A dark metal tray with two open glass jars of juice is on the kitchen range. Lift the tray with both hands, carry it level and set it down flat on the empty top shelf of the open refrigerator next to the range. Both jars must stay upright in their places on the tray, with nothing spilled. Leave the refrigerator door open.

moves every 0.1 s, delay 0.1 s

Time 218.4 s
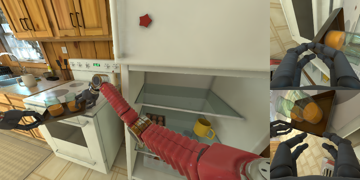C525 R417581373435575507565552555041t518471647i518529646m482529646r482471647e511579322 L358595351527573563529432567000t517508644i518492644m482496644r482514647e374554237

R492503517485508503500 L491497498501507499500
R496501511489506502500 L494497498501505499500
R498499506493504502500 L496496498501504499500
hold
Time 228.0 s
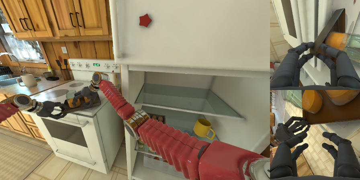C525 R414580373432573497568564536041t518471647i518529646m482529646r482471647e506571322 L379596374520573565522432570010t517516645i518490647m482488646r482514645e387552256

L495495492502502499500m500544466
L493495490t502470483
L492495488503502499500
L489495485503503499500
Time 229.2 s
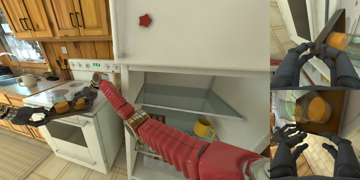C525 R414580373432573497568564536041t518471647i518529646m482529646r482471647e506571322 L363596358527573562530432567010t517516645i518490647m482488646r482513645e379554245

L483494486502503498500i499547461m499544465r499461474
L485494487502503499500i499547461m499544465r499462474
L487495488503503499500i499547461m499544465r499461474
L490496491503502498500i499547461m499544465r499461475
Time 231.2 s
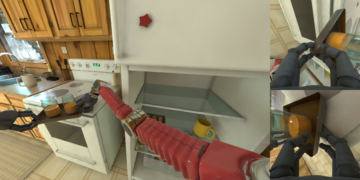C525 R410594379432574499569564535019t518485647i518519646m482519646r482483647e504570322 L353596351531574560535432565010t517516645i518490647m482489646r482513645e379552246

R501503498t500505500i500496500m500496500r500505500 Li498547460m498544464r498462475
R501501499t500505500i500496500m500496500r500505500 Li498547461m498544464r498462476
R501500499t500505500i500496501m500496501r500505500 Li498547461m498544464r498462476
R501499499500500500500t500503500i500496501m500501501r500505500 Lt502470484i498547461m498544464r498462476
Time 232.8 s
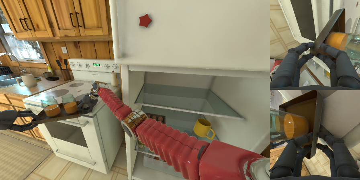C525 R410596379434576500571561535004t519493646i518513646m482510645r482494646e504570321 L353596351531574560535432565010t518516645i518490647m482489646r482513645e379552245

Li498547461m498544464r497462476
Li498547460m498544463r497462475
Li498547460m497544463r497462475
R501493498500499503500 L501494498504500498500i498547460m497544463r497462475
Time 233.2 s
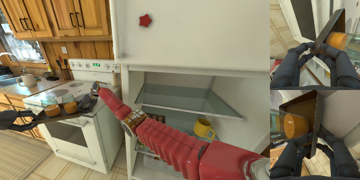C525 R410596379435576500571561535004t519493646i518513646m482510645r482494646e504570321 L353596351531574560535432565010t518516645i518490647m482489646r482513645e379552246

R501489497502499504500 L501491498505500498500i498547460m497544463r497462475
R502485496503499504500 L501487497506500498500i498547460m497544464r497462476
R503483495502499504500 L502485495506500499500i497547460m497544464r497462476
R505485490501500503500 L502489491505501498500i497547460m497544464r497462476
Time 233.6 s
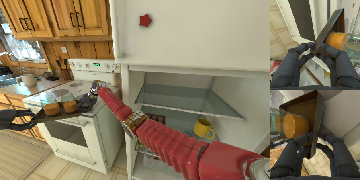C525 R410593379434575503571560537003t519493646i518513646m482510645r482494646e504571321 L353593350531572563535430562011t518517645i518490647m482489646r482513645e377553243

R506490483501500503500 L503494487i497547460m497544464r497462476
R509496477500501503500 L505497483503502498500i497547460m497544464r497462476
R512498471499502504500e517535493 L507498477503504498500i497547460m497544464r497462476
R515499464499502504500 L510499472503504498500i497547460m497544464r497462476
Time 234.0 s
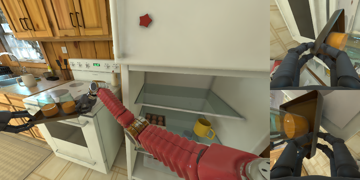C525 R412591371435575506572560535003t519493646i518513646m482510645r482494646e507579319 L355592345533571563537429560010t518517645i518490647m482489646r482513645e373554235

R518499459500503503500 L513500468503504498500i497547460m497543464r497462476
R520498456500503503500 L515500465503505498500i497547460m497544464r497462476
R522498457500502504500e525532489 L517498465502505498500i497547460m497543464r497462476
R525498459499502504500e528528492 L520498466502504498500i497547460m497543464r497462476
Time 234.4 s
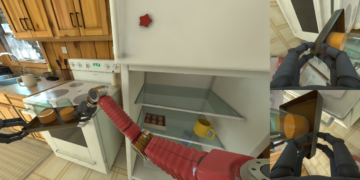C525 R420593354435575511574560531003t519493646i518513646m482510645r482494646e514594314 L361594332537571561541429557010t518517645i518490647m482490646r482513645e367557220

R529498460499502503500e532523497 L524498466502503497500i497547460m497543464r497462476e492501460
R532497461500501503500e535520498 L528498466502503497500i497547460m497543464r497462476e494500460
R535496466500500503500e539515502 L532497469i497547460m497543464r497462476e496500463
R539496472e539513502 L536496473i497547460m497543464r497462476e498499466
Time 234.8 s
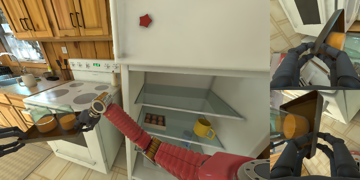C525 R432594338435575514575560527003t519493646i518512646m482510645r482494646e527603313 L372594318540571559544429556011t518517645i518490647m482489645r482514645e363557204

R542495476e539513500 L540496475i497547460m497543464r497462476e499498469
R543493482500497504500e545507505 L543495478503499498500i497547460m497543464r497462476e500497474
R545493486500496503500e547504506 L544494481503498498500i497547460m497543464r497462476e500497479
R546492490500496503500 L546493485502498497500i497547460m497543464r497462476e500496484
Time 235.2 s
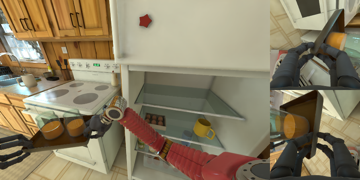C525 R449593329435575513575560528003t519493646i518512646m482510645r482494646e543607315 L389594308539571559543429556011t518517645i518490647m482490645r482514645e362555192

R546492493500496503500 L546493487502498497500i497547460m497543464r497462476
R546492496500495503500 L546493489503497498500i497547460m497543464r497462476
R545492499 L546492492503497498500i497547460m497543464r497462476
R546491501500496503500 L547492494502498497500i497547460m497543465r497462476
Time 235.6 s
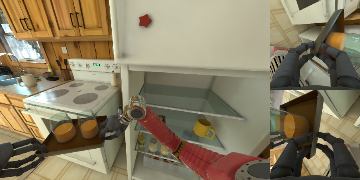C525 R469591326435575511574560531003t519493646i518512646m482510645r482494646e560608315 L409592303536570561541429557011t518517645i518490647m482490645r482514645e362553189

R547491502500496503500e546500489 L547492496502498497500i497547460m497543465r497462476
R547491504500496503500e546500485 L548491498503498498500i497547460m497543464r497462476
R546491505e545498484 L547491500503498498500i497547460m497543464r497462476
R543490505500497503500 L543491501503498498500i497547460m497543465r497462476
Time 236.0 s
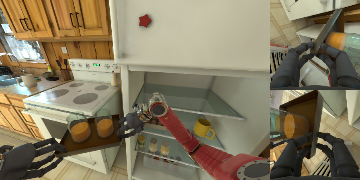C525 R488589327434575509573560533003t519493646i518512646m482510645r482494646e578607312 L430590302535570562539429559011t518517645i518490647m482490645r482514646e362555197

R541491505500497503500 L540492502i497547460m497543465r497462476
R534492505500497503500 L533492502503499498500i497547460m497543465r497462476
R527493504 L526494501i497547460m497543465r497462476
R519494504499498503500 L518495501503499498500i497547460m497543465r497462476
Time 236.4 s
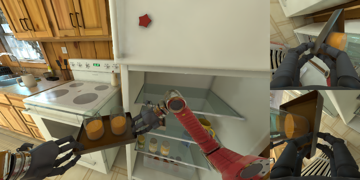C525 R504587329434575507572560535003t519493646i518512646m482510645r482494646e594603306 L446588303533570563538429559011t518517645i518490647m482490645r482514646e364557212

R513495503e514500490 L512495501i497547460m497543465r497462476
R507496502e510499493 L506496501i497547460m497543465r497462476
Re505502494 Li497547460m497543465r497462476
Li497547460m497543465r497462476
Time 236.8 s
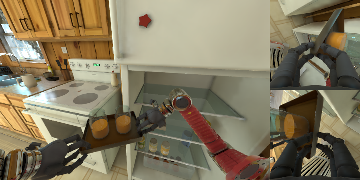C525 R509586330434575507572560536003t519493646i518512646m482510645r482494646e600601304 L451587303533570563538429559011t518517645i518490647m482490645r482514646e366559218

Li497547460m497543465r497462476
R501496500 L499496499i497547460m497543465r496462476
R503492499500498503500 L502493498503499498500i497547460m497543465r496462476
R506488500 L505489498i497547460m497543465r496462476
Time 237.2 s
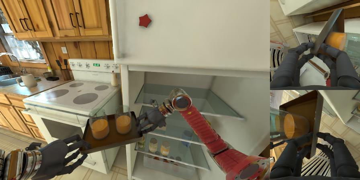C525 R509586330434575506572560536003t519493646i518512646m482510645r482494646e600601304 L452587303533570563537429560011t518517645i518490647m482490645r482514646e366559218

R513487502499498503500 L511488501502500497500i497547460m497543465r496462476
R519488506e517492493 L518489505502499497500i497547460m497543465r496462476e506500517
R526490511499497503500t499532478i501456468m501459470r501542465e525488489 L527490506503497498500i497547460m497543465r496462476e511502529
R531491515499494503500 L535492505503495498500i497547460m497543465r496462476e518506539
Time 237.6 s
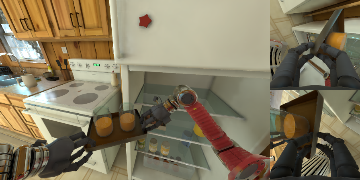C525 R515583331435576505572559537003t519493646i518512646m482510645r482494646e604597304 L458584304532570563536429561011t518517645i518490647m482490645r482514646e368558225

R535493520499491503500e518493488 L542494504502492498500i497547460m497543465r496462476e528509550
R536495524499488503500e520487490 L547494503503490498500i497547460m497543465r496462476e539508557
R537496525499487503500e517485494 L551495502503488498500i497547460m497543465r496462476e548507560
R536496524499487503500e516483497 L550495501503488498500i497547460m497543465r496462476e555505555
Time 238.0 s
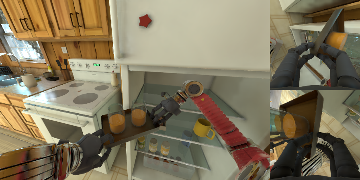C525 R530581340435576496567559545003t519493646i518512646m482510645r482494646e614590301 L477583305524570567528429565011t518517645i518490647m482490645r482514646e381559248

R535496523499487503500e515480499 L550496502503488498500i497547460m497543465r496462476e560504550
R534497522499488503500e516475499 L549496503503489498500i497547460m497543465r496462476e559492542
R535497522499489503500e517470499 L549496505503491498500i497547460m497543465r496462476e556472535
R536496522500490503500e512474501 L549497508503492499500i497547460m497543465r496462476e555458529
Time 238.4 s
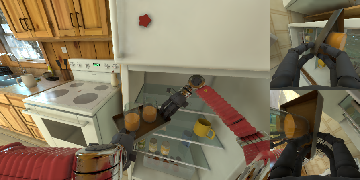C525 R545581350436576485558560555003t519493646i518512646m482510645r482494646e621580300 L499582307512571570516429569011t518517645i518490647m482490645r482514646e408557271

R537497522500492503500e509476502 L547497511503493499500i497547460m497543465r496462476e553465521
R537498522499494503500e508474503 L545497515504495499500i497547460m497543465r496462476e549483514
R537497522e505479504 L540497519i497547460m497543465r496462476e539495509
R536497521499499503500e501487504 L533497523503501498500i497547460m497543465r496462476e527500505
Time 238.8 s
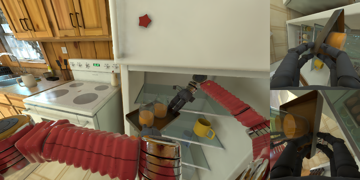C525 R561581361438575479552560561003t518493646i518512646m482510645r482494646e626567301 L519582313505570571510429570011t518517645i518490647m482490645r482514646e432544281

R533497520499503504500e500492503 L524497527503504498500i497547460m497543465r496462476e514500502
R533496520498506503500e500493502 L519497533504508498500i497547460m497543465r496462476
R531497519498509503500e500496501 L512497538504511499500i497547460m497543465r496462476
R528497519499511503500 L506497542503513499500i497547460m497543465r496462476
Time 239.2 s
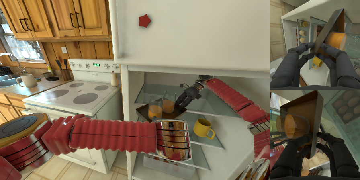C525 R576581370435575483556561556003t518493646i518512645m482510645r482494646e627562303 L530583326511570570515429569011t518517645i518490647m482490645r482514646e441544282

R523497518499512503500 L500496545503514498500i497547460m497543465r496462476
R519497517498513503500 L496496546504515498500i497547460m497543465r496462476
R515496516499513503500 L494496546504515498500i497547460m497543465r496462476
R512495515499511503500 L494496542503513498500i497547460m497543465r496462476
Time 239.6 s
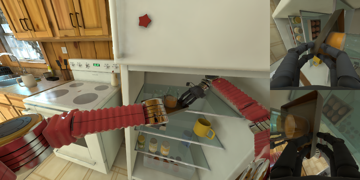C525 R585581379433574497566561544004t518493646i518512645m482510645r482494646e627561302 L531583345525571566529429564011t518517645i518490647m482490645r482514646e439544282

R511495513499509503500 L496495536503511498500i497547460m497543465r496462476
R510495510500507503500 L498495530504509497500i497547460m497543465r496462476
R510498506499505503500 L500497522503507497500i497547460m497543465r496462476
R509501502499503503500 L502500513502505498500i497547460m497543465r496462476
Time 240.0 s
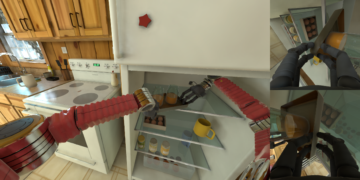C525 R589581386434575506572561534004t518493646i518512645m482510645r482494646e627560303 L531583360535571562538429560011t518517645i518490647m482490645r482514646e439545282

R506502499499501503500 L501502507i497547460m497543465r496462476
R503503497498500503500 L499503503502501497500i497547460m497543465r496462476
R500501497 L497501500i497547460m497543465r496462476
R500501497 L497500500i497547460m497543465r496462476
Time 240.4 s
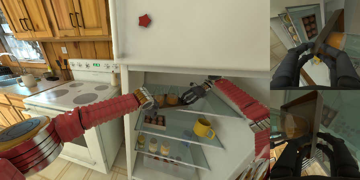C525 R591584386434575507573561530003t518493646i518512645m482510645r482494646e627560303 L533585363537572559539430560011t518517645i518491647m482490645r482514646e442546282

L498499500502500498500i497547460m497543465r496462476
Li497547460m497543465r496462476
Rt499533477i501456469m501459470r501542464 L498498500i497547460m497543465r496462476
Li497547460m497543465r496462476
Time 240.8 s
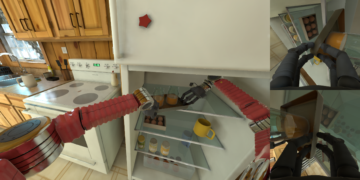C525 R591584387435575507573561530003t518493646i518512645m482510645r482494646e627560303 L533586363537572559539430560010t518517645i518491647m482490645r482514646e442547282

L500497499500500500500i497547460m497543465r496462476
Li497546460m497543465r496462476
Li497546460m497543465r496462476
Li497546460m497542465r496462476
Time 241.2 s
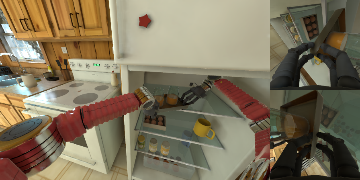C525 R591584387435575507573561530003t518493646i518512645m482510645r482494646e627560303 L533585362536573558540432561010t518516645i518491647m482490645r482514646e444546282

L500499500t501474487i498542468m498538472r497466481
Lt501488496i498520490m498518491r498485494
Lt500501500i500500501m500500501r500500501
Li500499500m500499500r500501500
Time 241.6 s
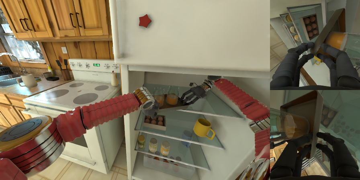C525 R592584387435576507574561530003t518493646i518512645m482510646r482494646e627560303 L533586363536573558540431561011t518517646i518490647m482490646r482514646e444546283

hold
L500499500502500498500t501500500i500499500m500499500r500500499
R500500498498499504500 L499499501502500497500t501501499i500498500m500498500r500501499
L498497501502500498500t501505499i500492500m500491500r500506499
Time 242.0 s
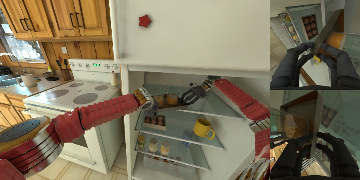C525 R591584387435576507574561530003t518493646i518512645m482510645r482494646e627560303 L532585363538571560539430560015t518520646i518489647m482489645r482517647e442547282

L498494500t501511500i500483500m500482501r500510499
L499492498t500512500i500479499m500481501r500511499
L499490497t500508501i500489500m500488501r500506501
L499490496t500500501i500497500m500498500
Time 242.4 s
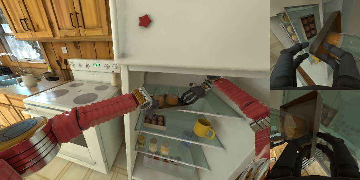C525 R592584387435576506574561529003t518493646i518512645m482510646r482494646e627559303 L532583363538570561538428559044t519532646i518472646m482472646r482527646e441547282

L498490495t500496500r500499500
L499491489t500495500i500502500m500503500r500499500
L501493482
R500499498500500505500 L503494476t500498500
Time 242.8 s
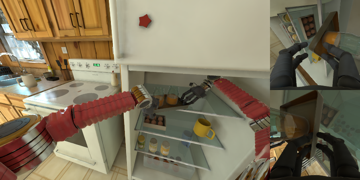C525 R592584387435576506574561529003t518493646i518512645m482510646r482494646e627559303 L531580359538570561538428559041t519529646i518472646m482472646r482527646e438545282

R500499500500501505500 L503494472
R500498501500502504500 L505494468
R500498502500503504500 L505495465
R500498503500503505500 L505498466
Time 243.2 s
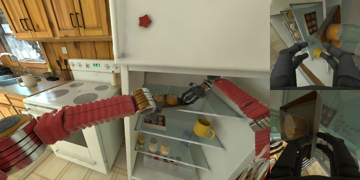C525 R591584387436576507575561527003t518493646i518511645m482510645r482495646e627559304 L532578347538569561538428558039t519528646i518473646m482473646r482527647e434543282

R499497504501503505500i501458470 L505500466
R499497506501504505500 L505501469
R499498506501505505500 L504501473
R499498507500506505500 L504502477
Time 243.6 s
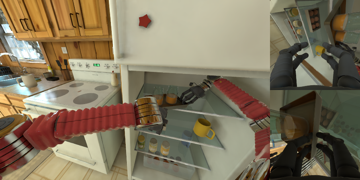C525 R591584389436576510576561524003t518492646i518511645m482510646r482495646e627559303 L534578333538569561538428558039t519528646i518473646m482473646r482527647e432543281

R498498507500507505500 L504502482
R497498509501508504500 L503501490
R497497510501508504500
R497497510501508505500
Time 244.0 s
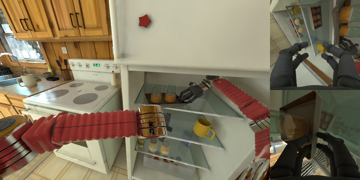C525 R590584392437576516578561516003t518492646i518511645m482510646r482495646e627560303 L535579326538570561538428558039t519528646i518473646m482473646r482527647e431544281

R497498510501508505500
R497498509501508504500
R497498508501507504500
R497498507501506505500
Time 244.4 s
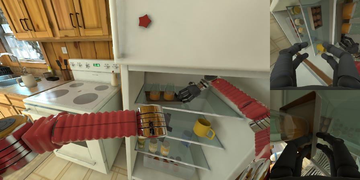C525 R589584397440576523579561507003t518493646i518511645m482510646r482495646e627559304 L535579326538570561538428559039t519528646i518473646m482473646r482527647e432544281

R497498506501505505500t500534476i500458471m500459469
R497498506502505504500
R497499505502504504500
R498500505501504504500
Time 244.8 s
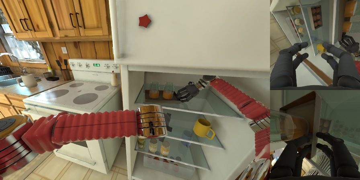C525 R588584399441576528579561501003t518493646i518511645m482510645r482495646e627559304 L535579327538570561538428559039t519528646i518473646m482473646r482527647e432544281

R498500504501503504500
R498500503502502504500
R499500502
hold
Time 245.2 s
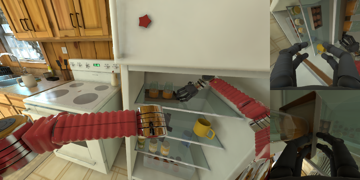C525 R588584401443576530580560498002t518493646i518511645m482510645r482495646e627558304 L535579327538570561538428559039t519528646i518473646m482473646r482527647e432544281

hold
hold
hold
L500499500
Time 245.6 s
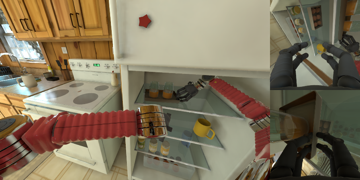C525 R588584401443576530580561498003t518493646i518511645m482510645r482495646e627558304 L535579327538570561538428559039t519528646i518473646m482473646r482527647e432544281

L500500500
hold
L500499500
hold
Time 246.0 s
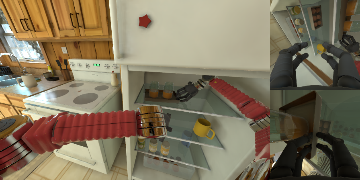C525 R588584401443576530580561498003t518493646i518511645m482510645r482495646e627558304 L535579327538570561538428559039t519528646i518473646m482473646r482527647e432544281

R499501501503501502500t500530480i500463477m500463475r500537471
Rt500514493i500483493m500483492r500518490
R501500500t500499500i500500501m500500501r500500501
R501499499i500501500m500501500r500499500
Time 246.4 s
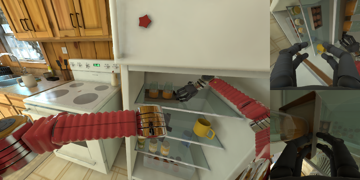C525 R587584401444577531580560498003t518492647i518511645m482511646r482494646e627559304 L535579327538570561538428559039t519528646i518473646m482473646r482527647e431544281

R502499499
R502497498t500501499i500502500m500501500r500500499
R502494498t500500499i500503500m500502500r500499499
R503492499t500494499i500507500m500506500r500494499
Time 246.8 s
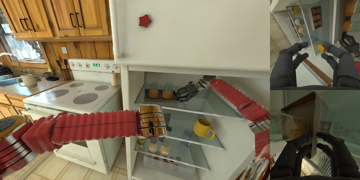C525 R588583400442575532579562499007t518489647i518512646m482513646r482492647e627561303 L535579327538570561538428559039t519528646i518473646m482473646r482527647e432544281

R503490499t500489499i500511501m500511500r500487499
R504490498m500509501r500485499
R505491498t500495500m500505500r500490500
R505493496500500501500i500502500m500500501r500497500
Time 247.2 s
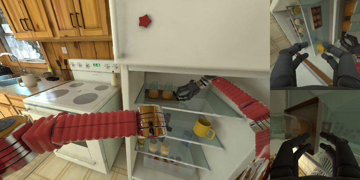C525 R589580400442575532578562499027t518479646i518522646m482522646r482479646e628560303 L535579327538570561538428559039t519528646i518473646m482473646r482527647e431544281

R505495492500499502500i500499500m500499500r500501501
R506496489500498503500i500498500r500502501
R506494486500497504500
R504491483500495506500
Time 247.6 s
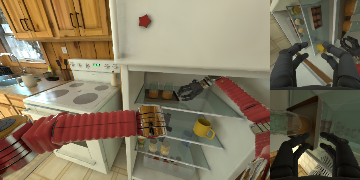C525 R591577397438572531576565500027t518479646i518522646m482521647r482478647e628563302 L535579327538570561538428559039t519528646i518473646m482473646r482527647e431544281

R501488481501494508500
R498485479501494510500
R496483477500492512500
R494480477500491512500
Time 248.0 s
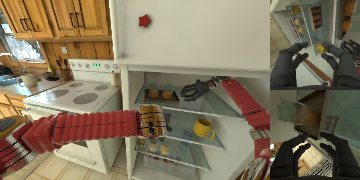C525 R591572388427563526567574507027t518479646i518521646m482521647r482479647e627569299 L535579327538570561538428559039t519528646i518473646m482473646r482527647e431544281

R492479477501492512500
R491480479501492512500
R490480480500492512500
R491482483500494510500
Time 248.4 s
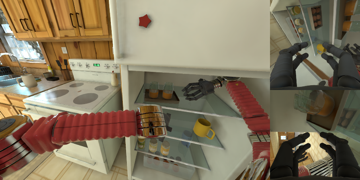C525 R587563378414548517551585516027t518479646i518521646m482521647r482479647e626574298 L535579327538570561538428559039t519528646i518473646m482473646r482527647e431544281

R492486487500495507500
R495490492500496505500
hold
R500499499
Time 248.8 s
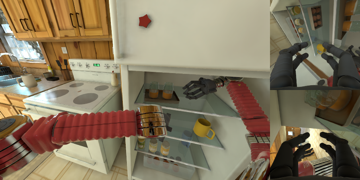C525 R584558374409540511541589519027t518479646i518521646m482521647r482479647e625577298 L535579327538570561538428559039t519528646i518473646m482473646r482527647e431544281

hold
hold
hold
hold
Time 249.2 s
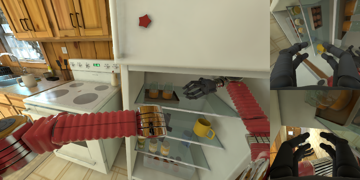C525 R584558374409540511541589519027t518479646i518521646m482521647r482479647e625577298 L535579327538570561538428559039t519528646i518473646m482473646r482527647e431544281

R500501500
R499501501
hold
hold
